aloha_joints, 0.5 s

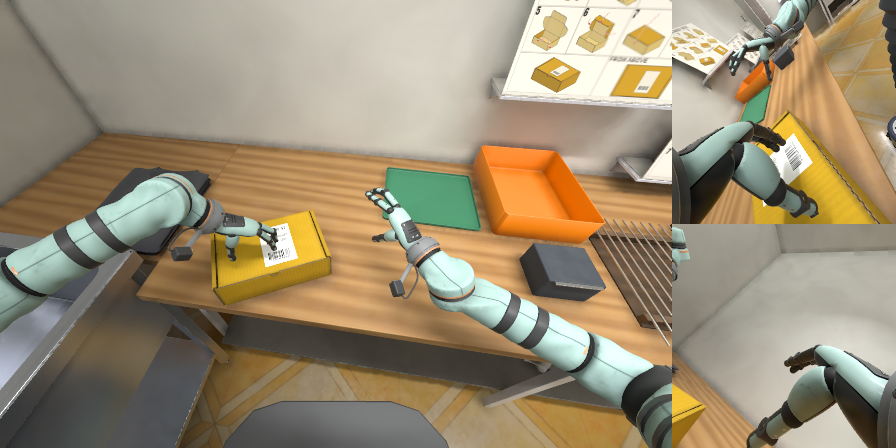R joints 25 45 -46 115 -42 -30 112, 498 -80 1010, 67 53 -51, 53 14 84, 81, tips 12 -11 103, 18 90 104, 3 90 105. L joints 41 59 -40 108 103 -72 -4, 448 180 954, 0 0 -100, -36 93 0, 75, tips 13 4 105, 18 -83 105, 3 -84 105. Torso joints 305. Base. Head 0 45. Camera 108 0 1432, 66 0 -75, 0 -100 0
[0.715, 1.031, -0.690, 1.888, 1.798, -1.258, -0.079, 0.93, 0.013, 0.004, 0.105, 0.018, -0.083, 0.105, 0.003, -0.084, 0.105, 0.431, 0.777, -0.795, 2.016, -0.729, -0.529, 1.948, 1.00, 0.012, -0.011, 0.103, 0.018, 0.090, 0.104, 0.003, 0.090, 0.105, 0.305, 0.000, 0.000, 0.000, 0.001, 0.785]

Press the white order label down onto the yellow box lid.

[0.473, 1.377, -0.450, 1.963, 2.152, -1.251, -0.362, 1.00, 0.013, 0.011, 0.103, 0.018, -0.090, 0.103, 0.003, -0.090, 0.105, 0.429, 0.774, -0.794, 2.010, -0.735, -0.525, 1.951, 1.00, 0.012, -0.011, 0.104, 0.018, 0.090, 0.104, 0.003, 0.090, 0.106, 0.306, 0.000, 0.000, 0.000, 0.000, 0.785]
